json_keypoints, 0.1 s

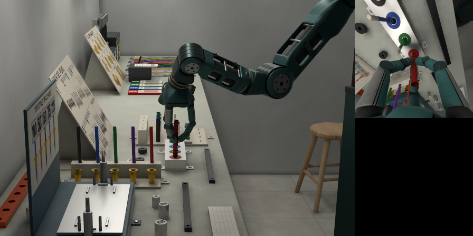R 187 490 95, 0 0 -100, -100 -8 0, 9, tips 0 -13 152, 11 6 152, -11 6 152. Base. Camera -1227 1226 564, 86 -45 -25, -46 -89 1
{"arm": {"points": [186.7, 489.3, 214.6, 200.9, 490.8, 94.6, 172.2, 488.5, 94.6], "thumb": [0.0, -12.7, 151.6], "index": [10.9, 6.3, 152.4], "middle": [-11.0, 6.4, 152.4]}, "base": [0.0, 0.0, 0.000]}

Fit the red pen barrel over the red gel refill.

{"arm": {"points": [186.6, 489.2, 210.5, 196.5, 490.6, 90.5, 176.6, 489.0, 90.5], "thumb": [0.0, -9.0, 149.9], "index": [7.0, 2.4, 149.9], "middle": [-6.8, 3.2, 149.8]}, "base": [0.3, 0.0, 0.000]}
